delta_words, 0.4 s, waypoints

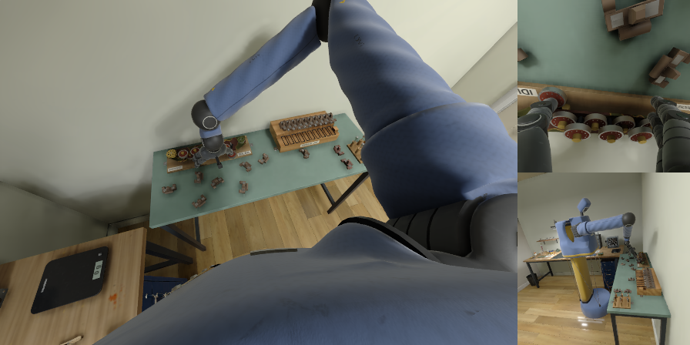R -222 678 525, -23 89 39, -92 -7 -39, 152, tips 0 -90 177, 15 90 178, -15 89 178. Base. Head -16 57. Camera 1524, 0 84 54, 100 0 0

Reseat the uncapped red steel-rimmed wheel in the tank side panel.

R right 4 down 3 away 6 tipnear 1 tipleft 1t500502501i500500499m500501499 B500500500 E502497
